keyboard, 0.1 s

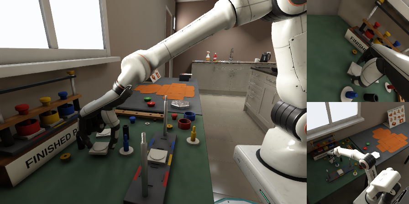R -182 301 434, -2 100 -3, -100 -1 4, 34, tips 21 28 176, 21 103 178, 9 63 94, -15 59 84, -31 57 76. Base. Camera 337, 0 33 95, 100 0 0

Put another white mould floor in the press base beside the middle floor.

> d4 r5 s14 e1 x15
